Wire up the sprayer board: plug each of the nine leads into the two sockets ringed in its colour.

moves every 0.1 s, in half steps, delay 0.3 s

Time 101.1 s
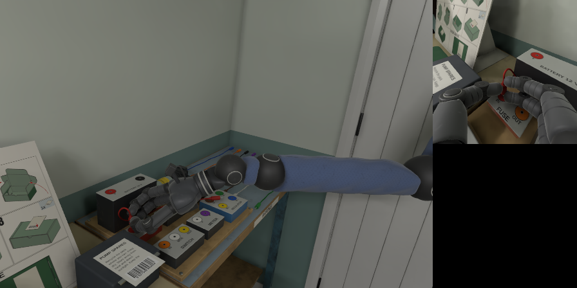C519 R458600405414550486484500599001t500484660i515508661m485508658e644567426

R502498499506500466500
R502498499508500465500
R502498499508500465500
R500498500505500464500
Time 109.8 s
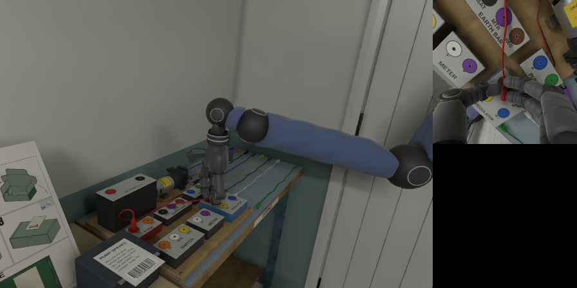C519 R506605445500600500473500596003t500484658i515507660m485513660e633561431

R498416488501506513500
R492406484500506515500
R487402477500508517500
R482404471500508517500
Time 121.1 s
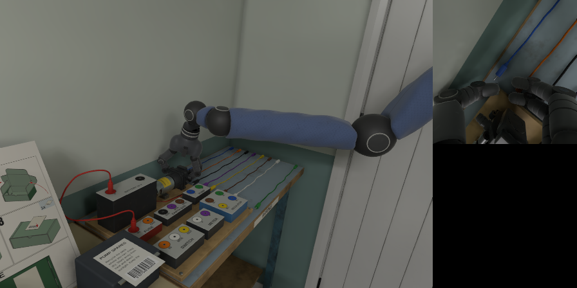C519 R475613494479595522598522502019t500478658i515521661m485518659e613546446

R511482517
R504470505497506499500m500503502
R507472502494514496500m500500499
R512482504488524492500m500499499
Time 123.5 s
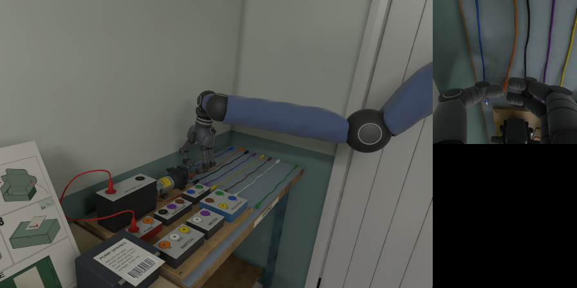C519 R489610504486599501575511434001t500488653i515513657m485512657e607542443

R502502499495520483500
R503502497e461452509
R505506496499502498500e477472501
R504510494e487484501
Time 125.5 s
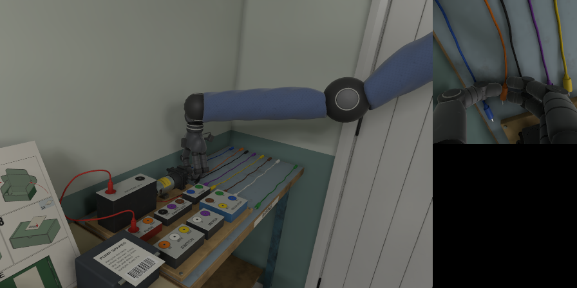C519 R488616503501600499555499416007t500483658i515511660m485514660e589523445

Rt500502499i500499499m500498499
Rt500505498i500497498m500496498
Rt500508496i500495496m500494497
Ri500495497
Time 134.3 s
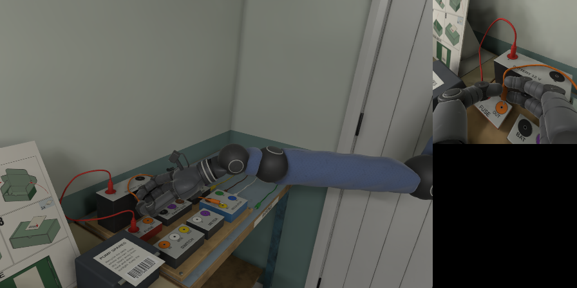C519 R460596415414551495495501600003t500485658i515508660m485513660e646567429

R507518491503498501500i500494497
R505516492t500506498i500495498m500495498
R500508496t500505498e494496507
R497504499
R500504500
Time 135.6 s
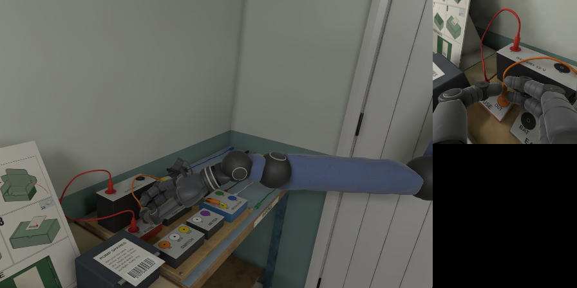C519 R462599414414551495494500600003t500485659i515508660m485513660e648568429

R514508499
R513504499501500497500
R509502501501500485500
R503500501502500473500
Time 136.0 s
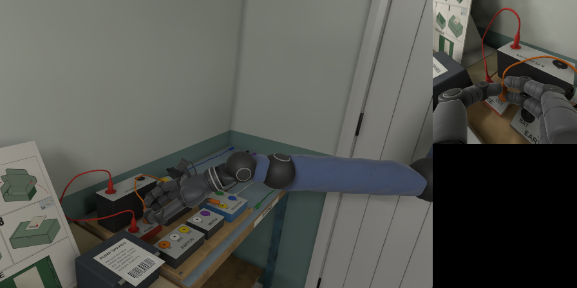C519 R465600414414551495494500600002t500484659i515508660m485511659e651569429

R499496498502500467500t500506497m500500501
R501496497501500465500i500495498
R502496499503500464500
R502496499504500466500e438472494
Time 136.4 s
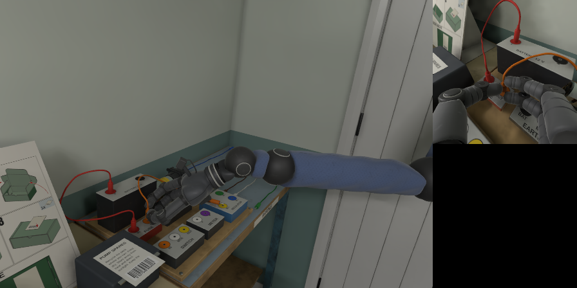C519 R466600415420559495494500600001t500484659i515508661m485509658e648568429

R500498500502500467500i500495498
R500498500502500467500t500507496i500494498m500499499
R500506500501500480500
R501514497502500493500
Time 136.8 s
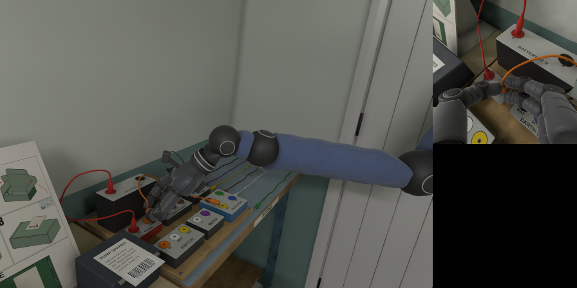C519 R467600415437578497494500600001t500484660i515508660m485509659e637563427

R504522499501500497500
R503528501
R502532499
R503530497
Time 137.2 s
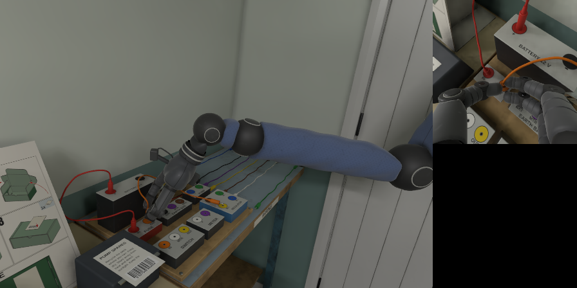C519 R466600415449586497494500600001t500484660i515507659m485508658e629559424

hold
R506528498
hold
R506528498
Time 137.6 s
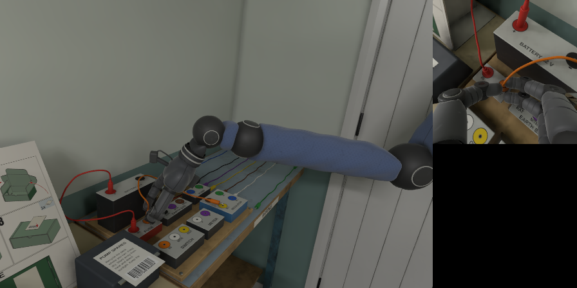C519 R466602415449586497494500600001t500484659i515508658m485508658e628559424

R506526498
R506518498t500504498i500499502m500503501
R506508498t500498499i500507502m500508501
R506504498t500494500i500512503m500512502
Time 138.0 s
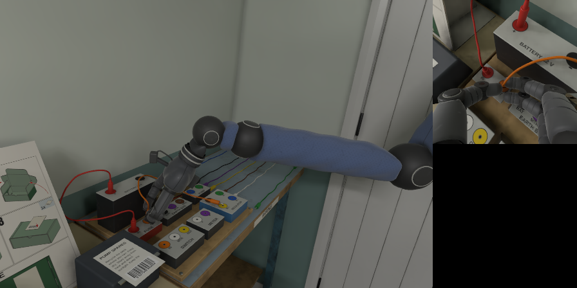C519 R466602415449586497494500600001t500484659i515508657m485508658e628559424

R506500498i500514503
Rt500495501i500514505
R504496499t500498500i500511504
R507482497i500502501
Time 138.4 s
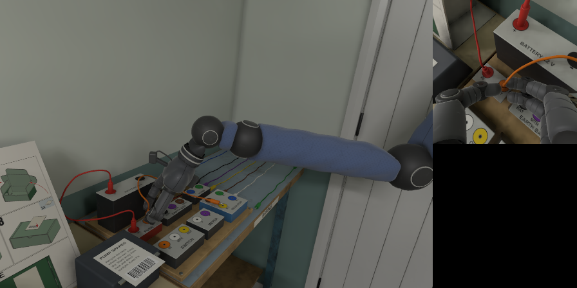C519 R466602415450587497494500600011t500481658i515511656m485517660e628559424

R516472498
R523458499i500498499
R527444504504502500500i500498499
R538438515515508500500
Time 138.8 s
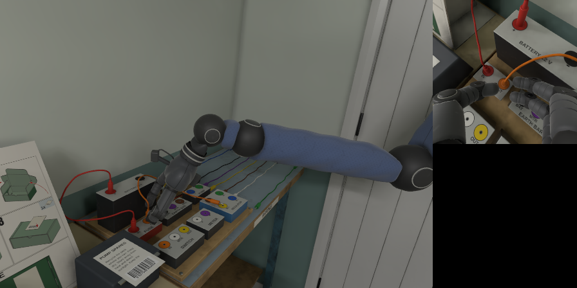C519 R468601415450587497494500600021t500478659i515523661m485520660e629560424

R549438522528514500500e511498599
R563442529532514494500e497482626
R577450539533512485500
R585462557528506474500
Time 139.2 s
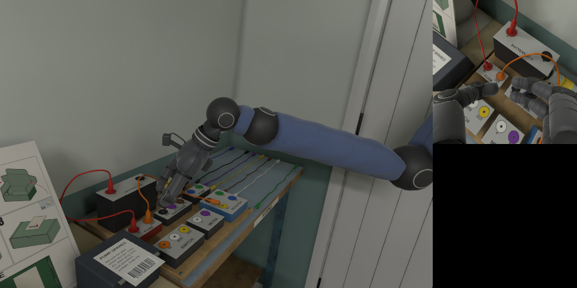C519 R475589418450586506498492600020t500478659i515521660m485520660e633561429

R588478566519496460500
R588492566507486452500
R587512569494476451500
R579532566482470453500
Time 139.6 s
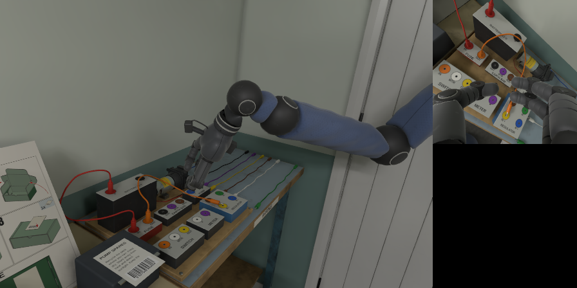C519 R492579429462588528501470595020t500478659i515521660m485520660e633556457

R562550555473464459500
R543554539471466469500
R524548518479476480500
R508532505488486492500
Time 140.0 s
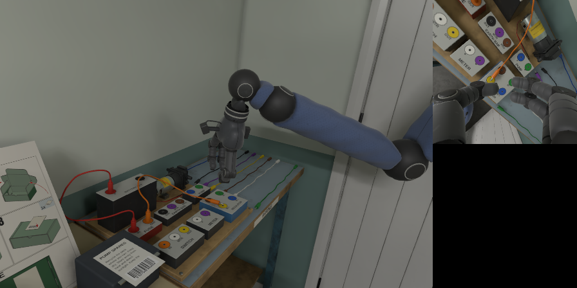C519 R511584444489598516473482595020t500478659i515521660m485520660e640562446

hold
hold
R502496499502500499500
hold
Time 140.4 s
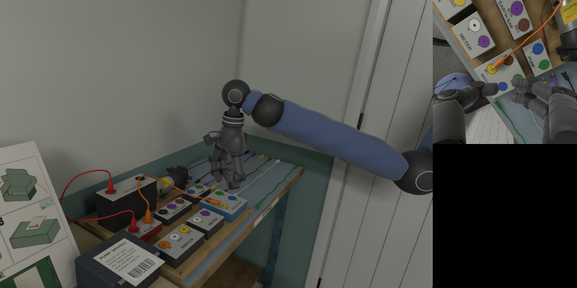C519 R515593448499600499457500590020t500478659i515521660m485520660e639564429

R500498496503504501500
R498500494506514504500
R494500491507526508500
R489502487508536510500
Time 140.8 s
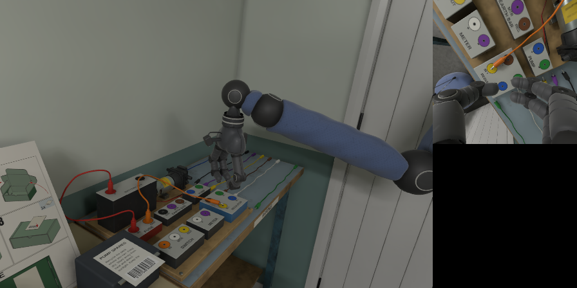C519 R515593448500600500457500590020t500478659i515521660m485520660e639564429

R483506483508542510500
R478510481504546509500
R476514482498546507500
R476514482493544503500
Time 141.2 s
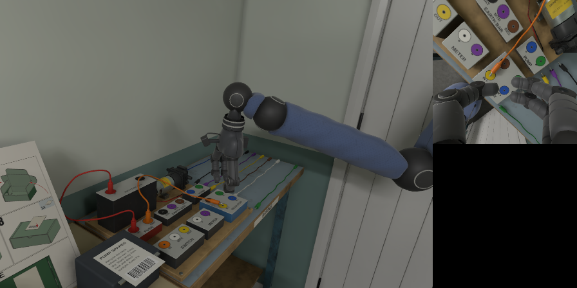C519 R513594446495600507478492597020t500478659i515521660m485520660e641565435

R482516486489544498500
R487516488487546494500
R490514491491540493500
R496510495494524496500
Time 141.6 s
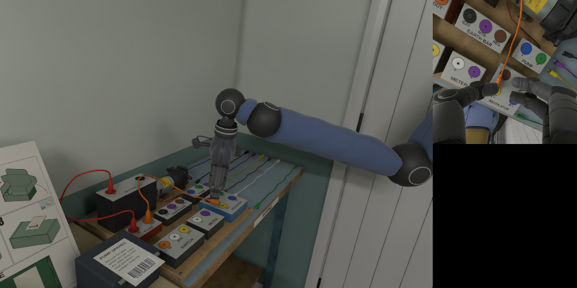C519 R507598443495600506513495599020t500478659i515521660m485520660e638563437

R501510497497510499500
R501514497
R501516497
R501514497
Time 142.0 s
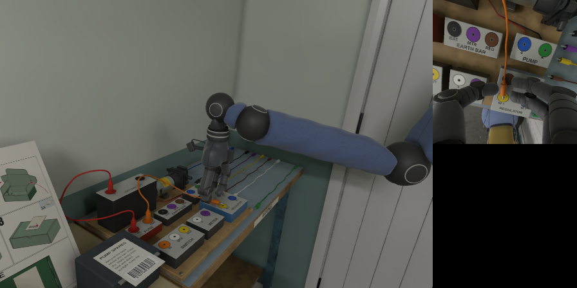C519 R506602441500600500537500593020t500478659i515521660m485520660e632561434

R501510497
hold
hold
hold
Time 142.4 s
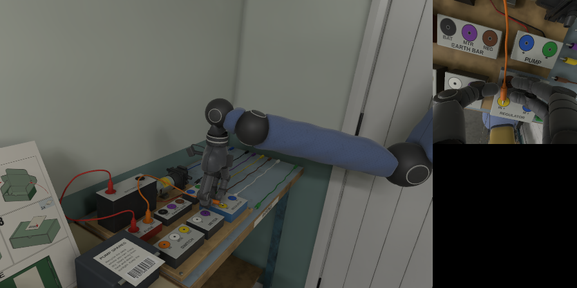C519 R506605441500600500538500593020t500478659i515521660m485520660e633561433

hold
R502500499
R502502499
hold
Rt500501500i500500501m500501501
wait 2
Rt500505501i500496501m500496501
hold
Rt500504500i500495500m500496500
Rt500504500i500501500m500495500
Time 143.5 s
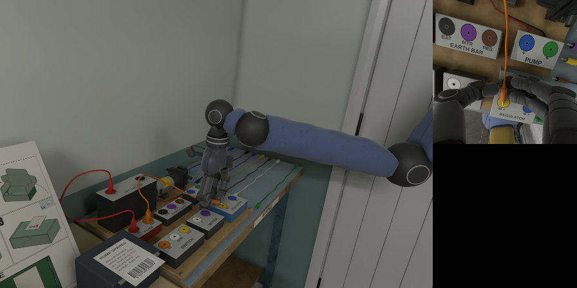C519 R506606441500600500537500593019t500479658i515520660m485520659e633561433

Rm500495500
Rt500503500
Rt500499500i500499500m500501500
Rt500501498i500496498m500499499
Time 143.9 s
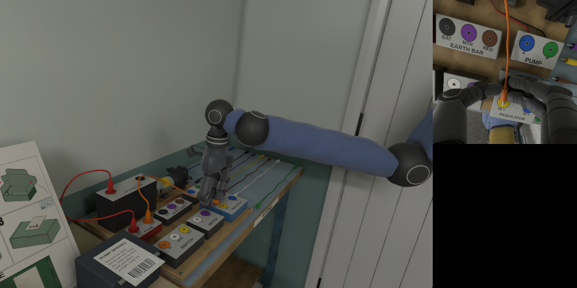C519 R505606441500600500537500593009t500484658i515516660m485515660e633561433

Rt500504497i500493497m500497498
Rt500506497i500494498m500495498
hold
hold
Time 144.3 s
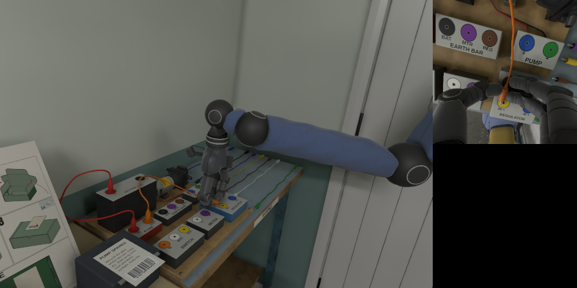C519 R506606441500600500537500593007t500485657i515516659m485513659e633561433

Ri500496499m500495499
hold
Rt500505498
R503496497
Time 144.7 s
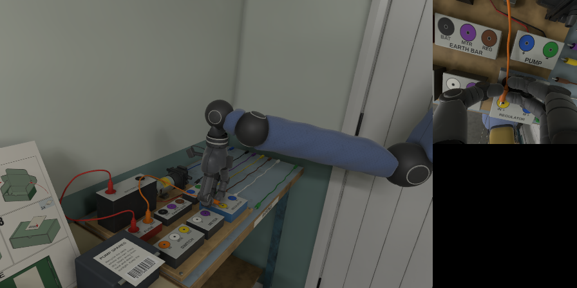C519 R506606441500600500537500593004t500486657i515513659m485513659e633561433

R503488497
R501478497t500505498i500496498m500494498
R501468497500500504500
R500450496500500511500i500495498
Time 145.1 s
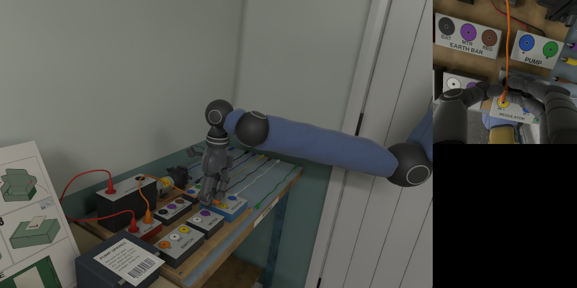C519 R506606441500600500537500593003t500487657i515513659m485513660e633561433

R502428493501498514500t500506497
R499410492503498518500m500493497
R495404487502496523500
R491404482502496523500
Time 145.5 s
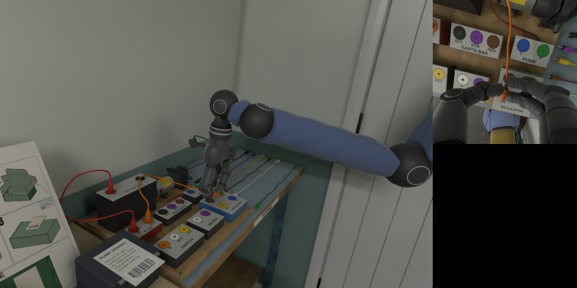C519 R505597441494600500537502593003t500487657i515513659m485512660e634561433

R487406477502496523500
R483408472502496523500
R480410465504496522500
R478412459505496519500
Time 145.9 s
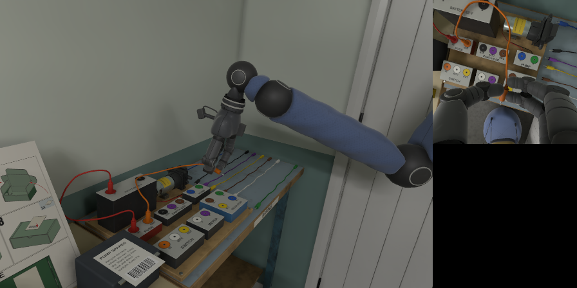C519 R503576438478597502534506594003t500487657i515512659m485512660e636562435

R476414456505494519500
R474418450503492518500
R470422445505492517500
R468430440505494517500
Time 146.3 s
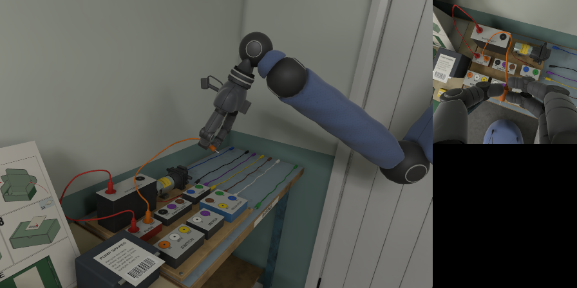C519 R498557431462592504530508595003t500487657i515512659m485512660e634561437

R466436434504492516500
R463442428506490515500
R461450423506492515500
R462462418505492513500
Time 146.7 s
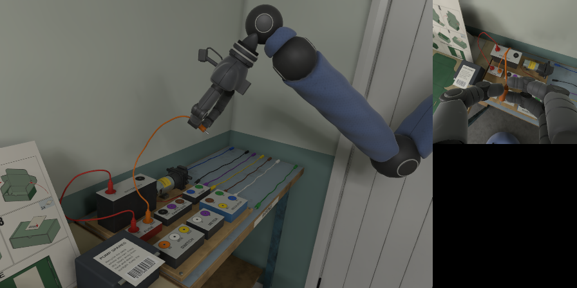C519 R491541419450587505524508597003t500487657i515512659m485512660e627557438

R461474416505490513500
R460494415505490513500
R461512412505490513500
R466534419504488511500
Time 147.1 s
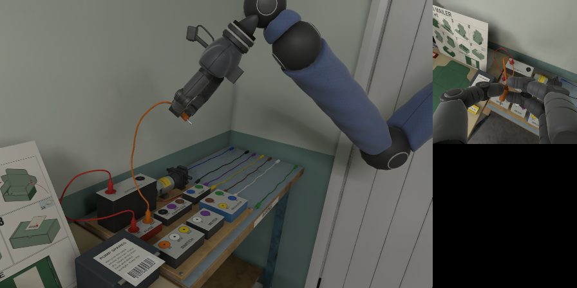C519 R481532402442581506517505598003t500487657i515512659m485512660e618552437

R471556430503488512500
R480576443503490512500e537528468
R490592463503490512500
R497600486503490512500
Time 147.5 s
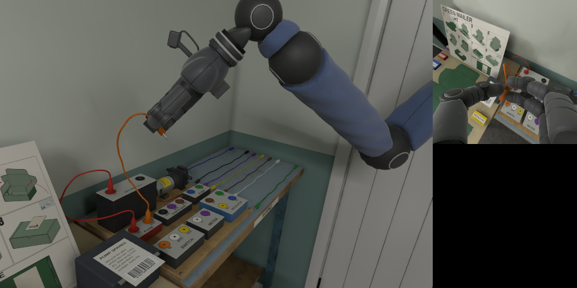C519 R472536384435576504508502600003t500487657i515512659m485512660e614549432

R507608502503490512500
R512606515501492514500e580546497
R515604526500492515500e581542505
R518596534499492513500e576536509
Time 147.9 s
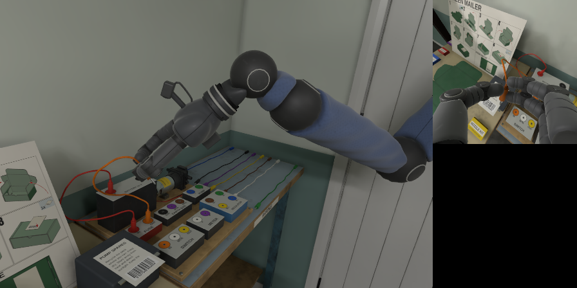C519 R469556377429570501501500600003t500487657i515512659m485512660e623556428

R519586538499492513500e570530514
R516576537499492513500
R515564533499494515500
R512552525499494515500
